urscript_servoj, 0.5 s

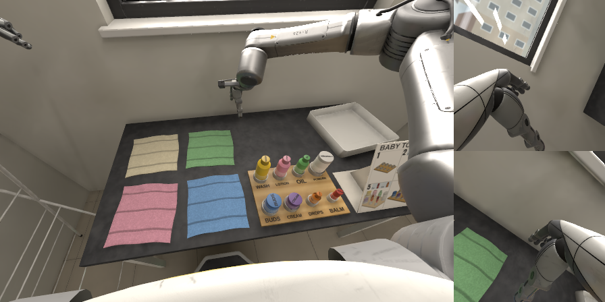R joints 94 52 -94 92 -114 57 -108, 695 -126 263, 0 0 -100, 100 0 0, 104, tips 9 -10 133, 25 110 136, 7 112 135, -12 113 131. L joints 26 83 1 127 55 -70 17, 609 456 515, 47 32 -82, -85 40 -33, 104, tips 9 10 133, 25 -112 135, 7 -113 135, -11 -113 131. Torso joints 805. Base. Head -8 52. Camera 130 -9 697, 61 -9 -79, -14 -99 0
servoj([1.6368, 0.9045, -1.6357, 1.6003, -1.9887, 0.9891, -1.8924]) # right
rq_move(0) # right
set_thumb([0.009, -0.010, 0.133]) # right
set_index([0.025, 0.110, 0.136]) # right
set_middle([0.007, 0.112, 0.135]) # right
set_ring([-0.012, 0.113, 0.131]) # right
servoj([0.4542, 1.4450, 0.0115, 2.2226, 0.9606, -1.2190, 0.3034]) # left
rq_move(0) # left
set_thumb([0.009, 0.010, 0.133]) # left
set_index([0.025, -0.112, 0.135]) # left
set_middle([0.007, -0.113, 0.135]) # left
set_ring([-0.011, -0.113, 0.131]) # left
set_torso([0.805])
set_base([0.000, 0.000, 0.0000])
set_head([-0.1382, 0.9082])

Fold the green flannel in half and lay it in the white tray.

servoj([1.6405, 0.9071, -1.6348, 1.6023, -1.9839, 0.9916, -1.8953]) # right
set_thumb([0.009, -0.010, 0.134]) # right
set_index([0.025, 0.113, 0.135]) # right
set_ring([-0.012, 0.114, 0.131]) # right
servoj([0.5638, 1.4252, -0.3679, 2.2113, 0.3151, -0.7057, -0.2663]) # left
set_torso([0.802])
set_base([0.000, 0.000, 0.0001])
